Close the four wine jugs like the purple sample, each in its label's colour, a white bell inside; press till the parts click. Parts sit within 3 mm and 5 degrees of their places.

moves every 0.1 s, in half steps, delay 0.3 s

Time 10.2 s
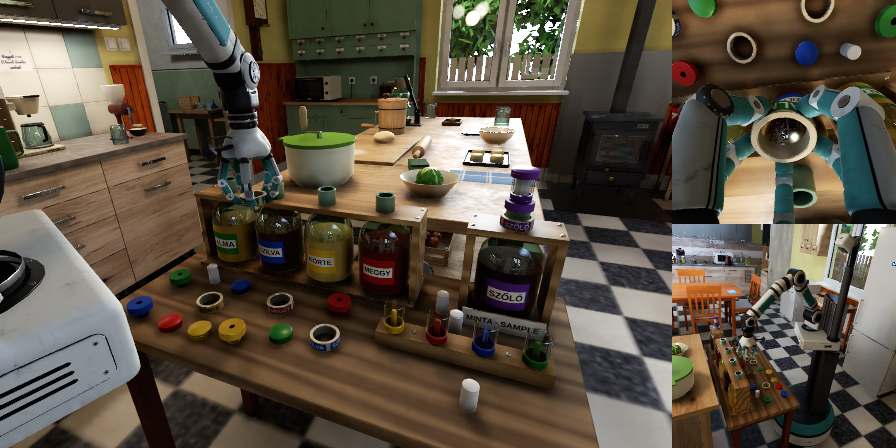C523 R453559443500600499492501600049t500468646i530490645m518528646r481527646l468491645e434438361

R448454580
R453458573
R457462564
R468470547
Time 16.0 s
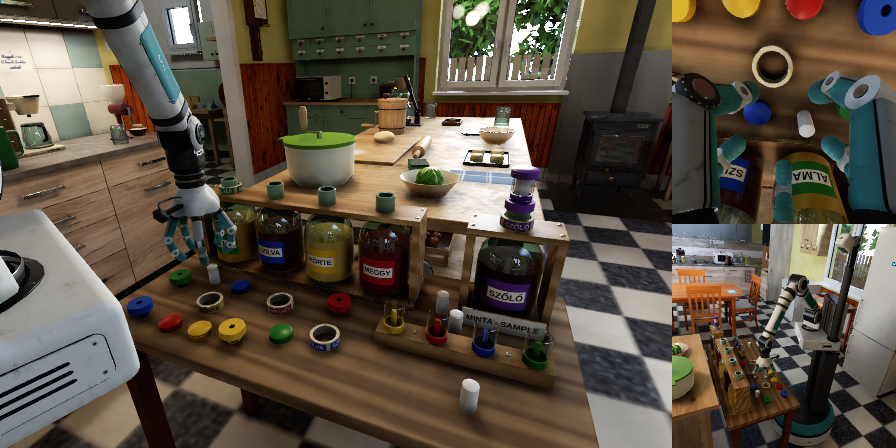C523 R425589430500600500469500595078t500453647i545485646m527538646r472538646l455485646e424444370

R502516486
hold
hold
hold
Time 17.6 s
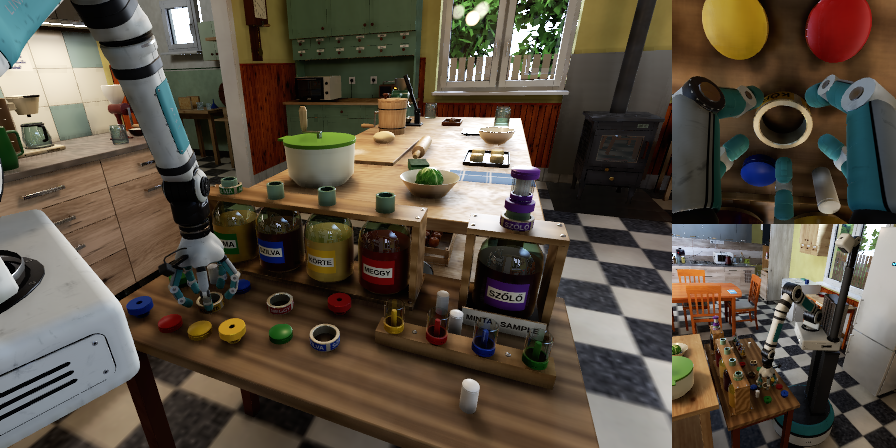C523 R426612422500600499468501595068t500458647i541487646m525534646r475534646l459486646e425457380

Rt500505500i496501500m498497500l503502500
Rt500505500i496501500m498497500r503496500l503501500
Rt500499500i496501500m498497500r500501500l504501500
Ri501500500m501501500r500501500
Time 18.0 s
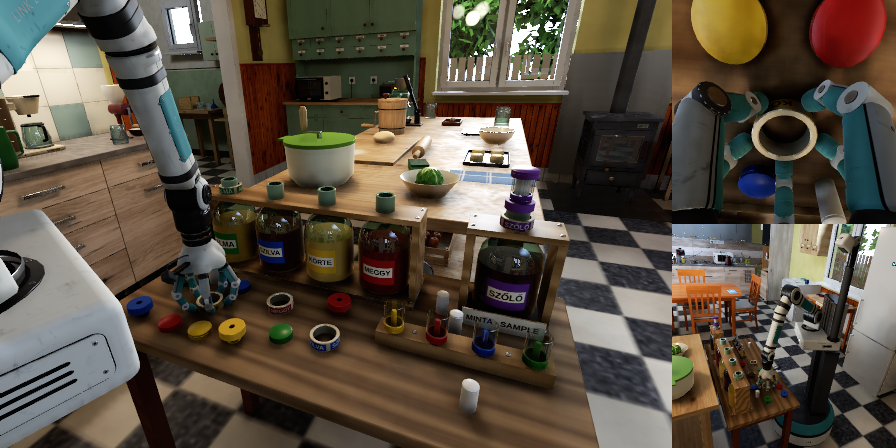C523 R426615422500600500468500595058t500465647i536488646m522531646r478530646l463488646e425459382

R501494498i501500500l503501501
R503480499l504501501
R508464501r500499500l504501500
R524444506503502499500l503501500
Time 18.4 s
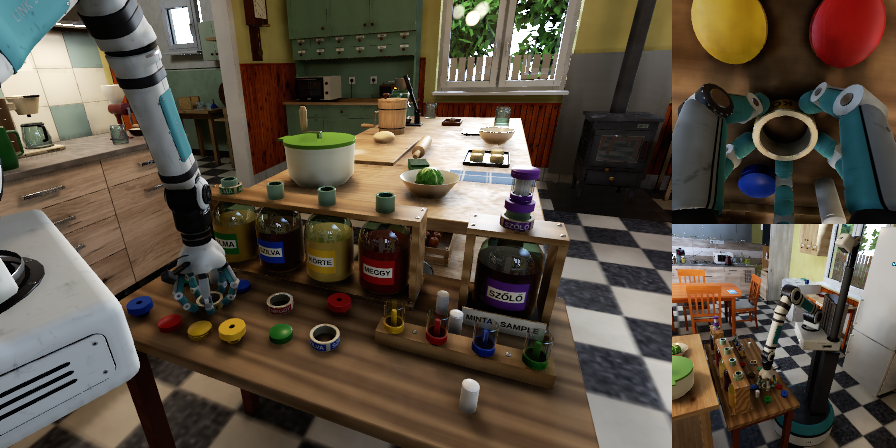C523 R426615422500600500468500595056t500465647i534489647m521530647r478530647l467489646e425459382

R537430510t500517493i477507490m486481491r514480490l523507489
R550422515500508500500t500533482i457514472m473464473r526464472l541513470
R558418517497514501500t500540471i447517454m468456456r532457455l550517451
R562416518500520500500t500539472i448516455l549517453
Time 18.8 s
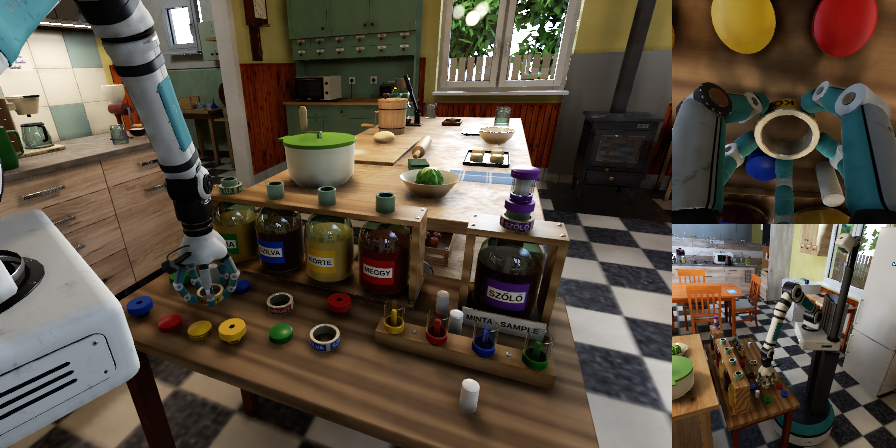C523 R429608423500600500469500595058t500465647i535489647m523531646r478530647l469490647e426453378

R564418519500524500500t500538473m468457457r531459457l548516455
R564420519500528500500t500537474
R567422521500530500500
R567424521500532500500
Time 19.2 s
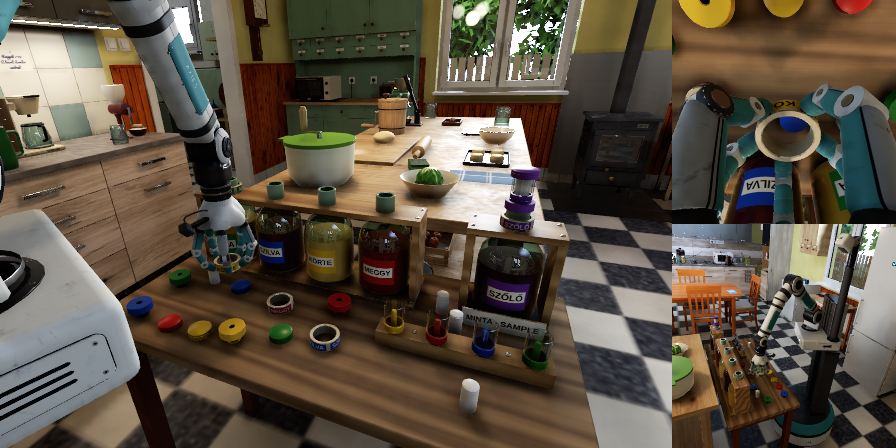C523 R441590427500600500478500598050t500470644i533491646m521529645r480526645l472491645e432444369

R568424523501532498500
R570426524499530497500
R572428525498530499500
R572430529500526500500
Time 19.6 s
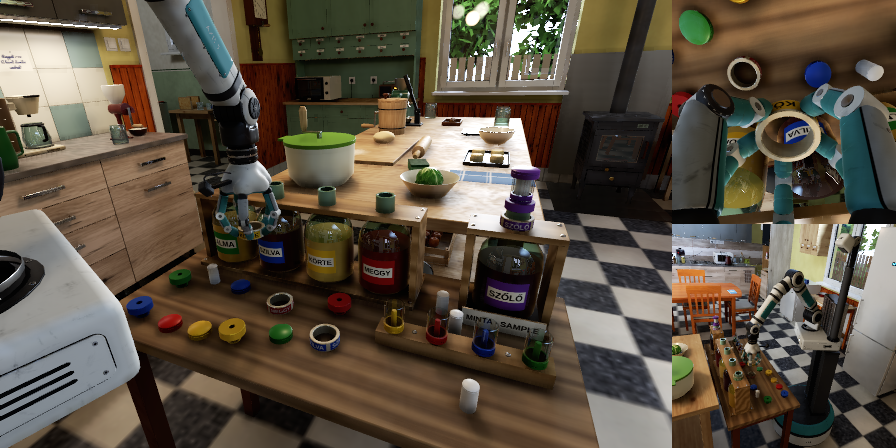C523 R456573432499600500501500600050t500470644i533491646m521529645r480526645l472491645e437439361

R573434532500522500500
R574436535500518500500
R574440536501512498500i448514455m468456456r532459457l548516456
R568446534501506498500
